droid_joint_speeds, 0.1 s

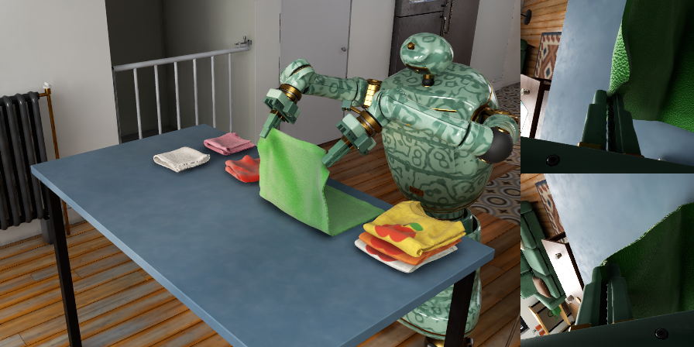R joints 125 24 -81 76 -141 92 -66, 762 -124 1009, 69 7 -72, -72 0 -69, 3. L joints 120 31 -75 78 -125 77 -70, 762 119 1006, 66 -35 -67, -72 -1 -70, 4. Torso joints 119. Base. Camera 1763 1037 1553, -59 -70 -40, -77 64 0

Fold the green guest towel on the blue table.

[-0.02, 0.30, -0.06, 0.75, -0.17, 0.14, 0.40, 1.00, -0.06, 0.31, -0.03, 0.75, -0.24, 0.03, 0.46, 1.00, 0.000, 0.000, 0.000, 0.00]
